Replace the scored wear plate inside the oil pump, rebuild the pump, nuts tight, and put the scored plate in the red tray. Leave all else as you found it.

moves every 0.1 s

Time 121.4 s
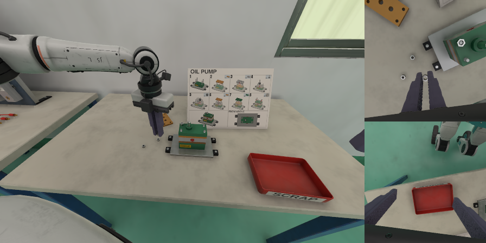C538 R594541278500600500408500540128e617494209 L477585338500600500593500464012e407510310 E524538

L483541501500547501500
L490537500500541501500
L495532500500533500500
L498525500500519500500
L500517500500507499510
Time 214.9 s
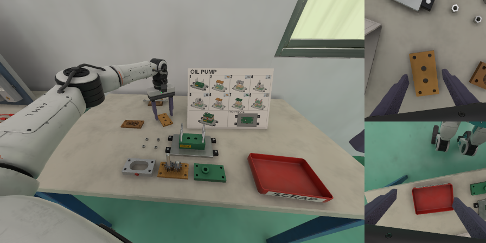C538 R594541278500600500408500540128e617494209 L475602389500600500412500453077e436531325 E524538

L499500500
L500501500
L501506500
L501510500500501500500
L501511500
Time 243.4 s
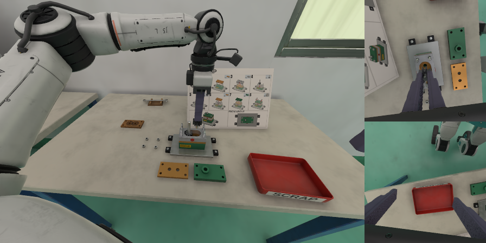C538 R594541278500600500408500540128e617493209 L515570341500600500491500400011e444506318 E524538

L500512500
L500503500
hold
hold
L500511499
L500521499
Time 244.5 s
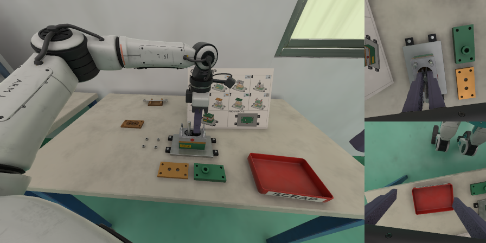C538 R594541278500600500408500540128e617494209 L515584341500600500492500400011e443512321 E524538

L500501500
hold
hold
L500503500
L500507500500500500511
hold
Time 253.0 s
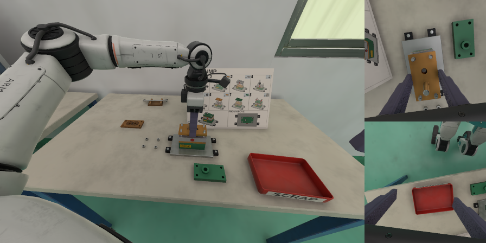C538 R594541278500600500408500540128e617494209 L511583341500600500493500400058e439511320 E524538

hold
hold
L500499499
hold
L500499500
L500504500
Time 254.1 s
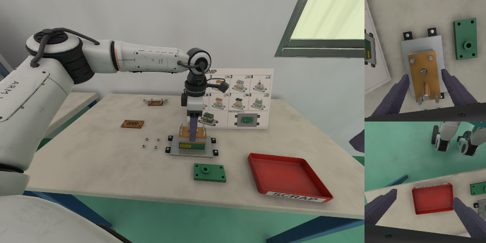C538 R594541278500600500408500540128e617494209 L511586341500600500493500400074e439513321 E524538

hold
hold
hold
L500487500
L500473500
L500464499e502482493
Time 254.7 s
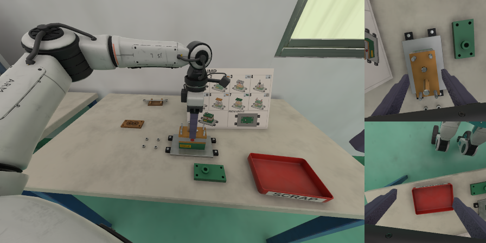C538 R594541278500600500408500540128e617494209 L511581341500600500493500400074e439511320 E524538

L500463499
L502468496
L504478490
L509491478
L515505465500500500503
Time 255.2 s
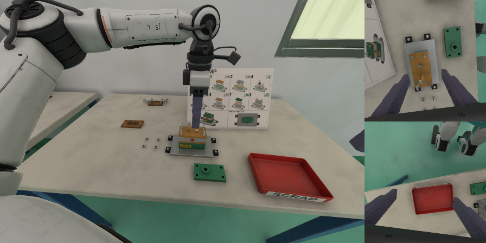C538 R594541278500600500408500540128e617494209 L514567335500600500493500400074e441504317 E524538

L518517460
L518525459
L517532461
L515536466499500500500e518505502
L511538473
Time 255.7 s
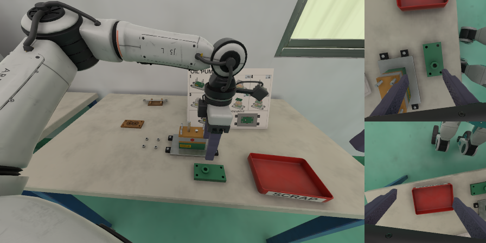C538 R594541278500600500408500540128e617493209 L523581314500600500493500400077e449505317 E524538

L508537480
L505533488
L503525495
L501514498
hold
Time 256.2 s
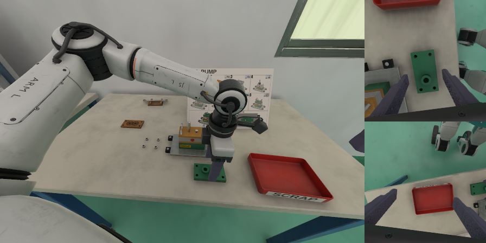C538 R594541278500600500408500540128e617494209 L525597308500600500493500400077e454511319 E524538

hold
hold
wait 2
L500500501
hold
L500500501
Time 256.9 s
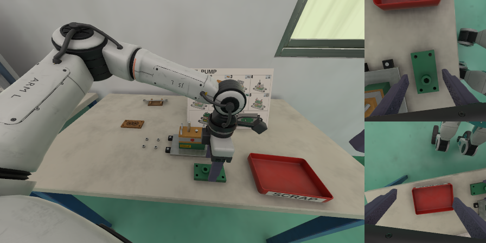C538 R594541278500600500408500540128e617494209 L525597308500600500493500400077e453511319 E524538

hold
hold
L500511499
L500521499
L500522500
L501517500
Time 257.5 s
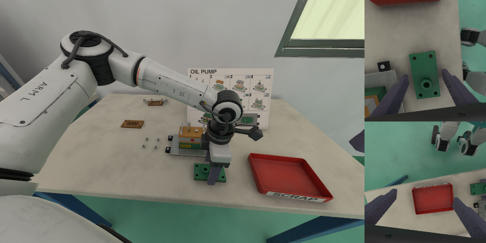C538 R594541278500600500408500540128e617494209 L525603308500600500493500400077e455514321 E524538

L500509500
L500503500
hold
L500500500500500500460
L500500500500500500460
L500500500500500500460
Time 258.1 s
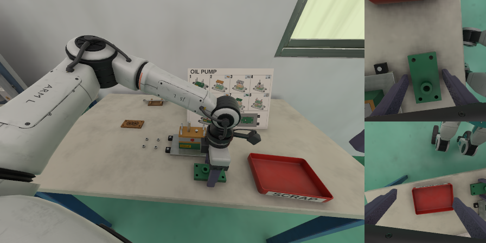C538 R594541278500600500408500540128e617494209 L526606308500600500493500400077e455515321 E524538

hold
L500500500500500500460
L500500501500500500490
L500499501500500500490
L500492501500500500490
L500485500
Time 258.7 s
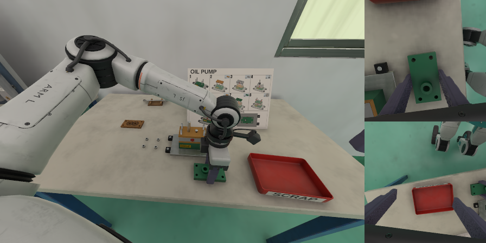C538 R594541278500600500408500540128e617494209 L525606308500600500493500400058e455515321 E524538

L501480500
L500479499
L500486500
hold
hold
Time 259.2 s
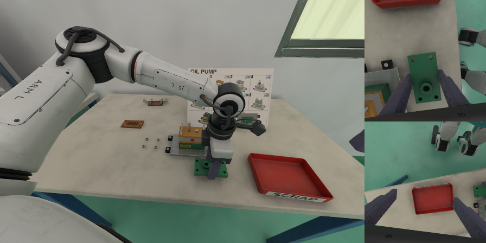C538 R594541278500600500408500540128e617494209 L525599308500600500493500400058e454512320 E524538

hold
hold
L500498499
Le502496498
L500498499
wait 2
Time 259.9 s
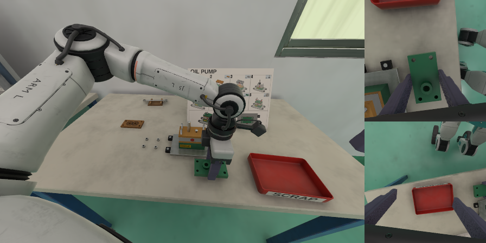C538 R594541278500600500408500540128e617494209 L526599308500600500492500400058e454511320 E524538

L500498500
L500491501
L499479503
L496467509
L493459516
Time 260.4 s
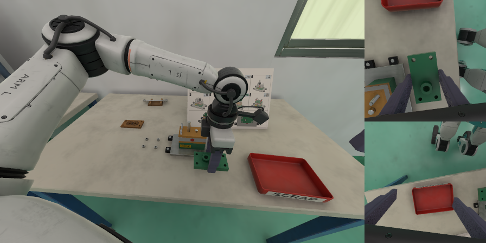C538 R594541278500600500408500540128e617494209 L524589311500600500492500400058e452508319 E524538

L490457524
L488459529
L486463533
L485467537
L485473537e490495497
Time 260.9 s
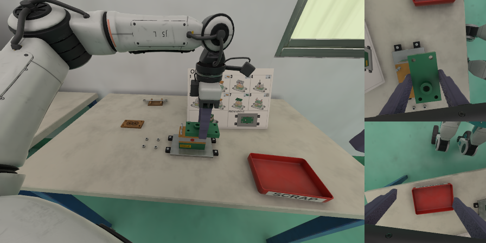C538 R594541278500600500408500540128e617494209 L517569329500600499493499400058e443504317 E524538

L485480535501499500500e493496498
L488490529e495500500
L491501521e497504502
L495506512e498504502
L498503505e499502501
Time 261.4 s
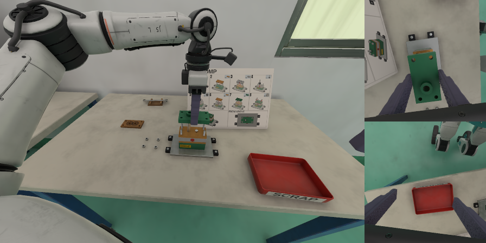C538 R594541278500600500408500540128e617494209 L512568341500600500493500400058e440505317 E524538

hold
hold
hold
L500502499
L501507498
L500510499
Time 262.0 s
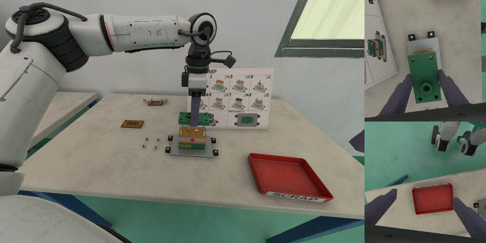C538 R594541278500600500408500540128e617494209 L512570341500600500493500400058e440506318 E524538

L500509499
L500505499
hold
hold
hold
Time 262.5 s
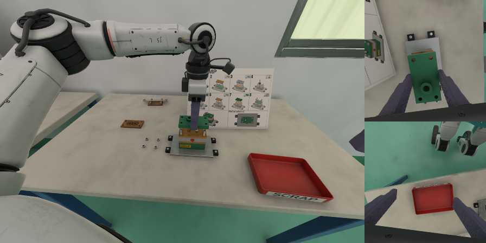C538 R594541278500600500408500540128e617494209 L512573340500600500493500400058e440507318 E524538

L500503500
L500509500
L500513500
L500514500
L500515499
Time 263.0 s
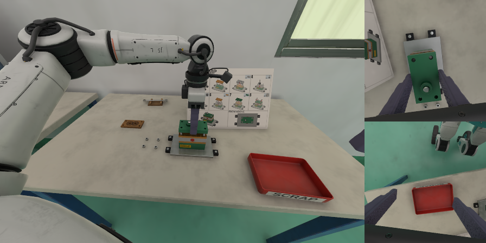C538 R594541278500600500408500540128e617494209 L512580341500600500493500400058e440510320 E524538

L500515499
L500507499
hold
hold
L500500500500500500516
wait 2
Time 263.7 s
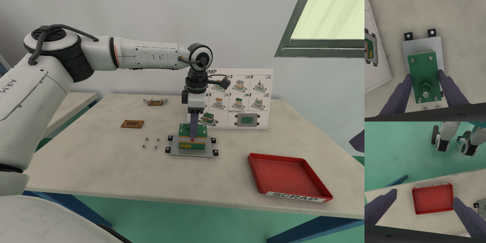C538 R594541278500600500408500540128e617494209 L512584341500600500493500400058e440512320 E524538

hold
hold
hold
L500493500
L500480500e501489496
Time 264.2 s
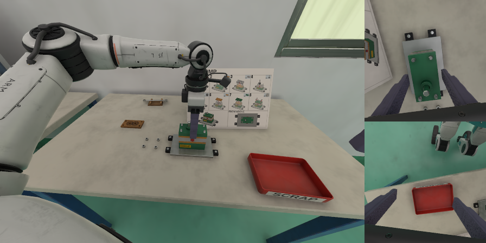C538 R594541278500600500408500540128e617494209 L512581341500600500493500400074e439512320 E524538

L500470499e502485494
L500466499e502486494
L493471500500496500500e496488494
L482481500500487500500
L468493499500478500460
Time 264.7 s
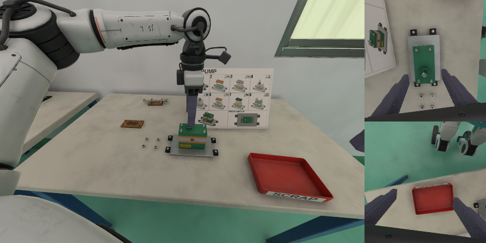C538 R594541278500600500408500540128e617494209 L506567340500600501507501400074e436504317 E524538

L456503499500471500460
L450510499499467500460
L449516498499466500500
L450520498499465501473
L451524498499465501500e459512485
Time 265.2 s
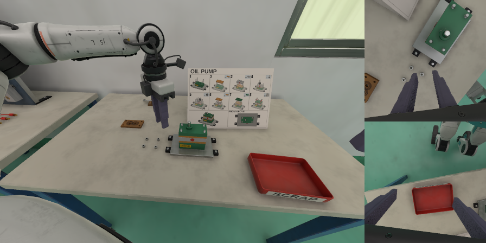C538 R594541278500600500408500540128e617494209 L482574340501600500560500420034e412508311 E524538

L454528499500466501500
L458533499500466501500
L465536499500467501500
L473538499500469500500
L482535499500474500500
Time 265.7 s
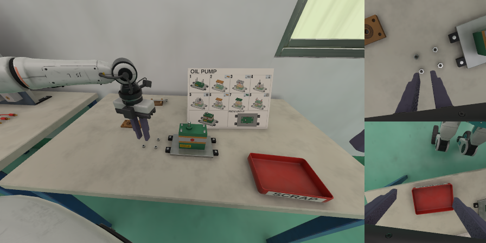C538 R594541278500600500408500540128e617494209 L461592339500600500596500473025e394519304 E524538

L491530500500480501500e493515499
L497520500500487501500
L499509500500494500500
hold
hold
hold
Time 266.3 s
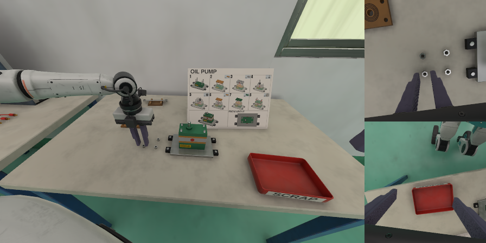C538 R594541278500600500408500540128e617494209 L458602339500600500600500494025e392524304 E524538

hold
hold
L500499501
hold
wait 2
L500506501
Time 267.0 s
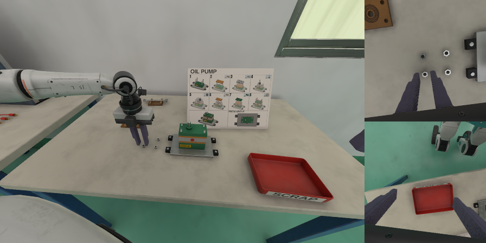C538 R594541278500600500408500540128e617494209 L458602339500600500600500494025e392524304 E524538

L499512501
L499512500
L500508500
L500504500
hold
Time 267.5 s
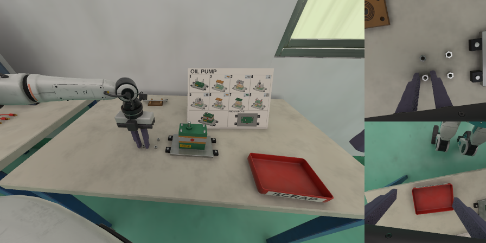C538 R594541278500600500408500540128e617494209 L458606339500600500600500494025e393525304 E524538

hold
L500500500500500500475
hold
hold
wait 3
L500499500
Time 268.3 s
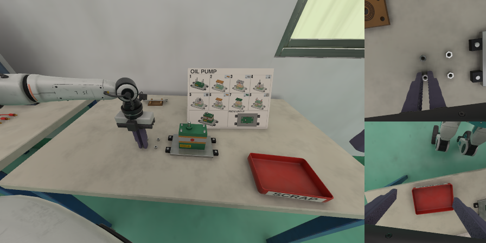C538 R594541278500600500408500540128e617494209 L458606339500600500600500494012e393525304 E524538

L500493500
L500486500
L501483500
L500484500
L500491500
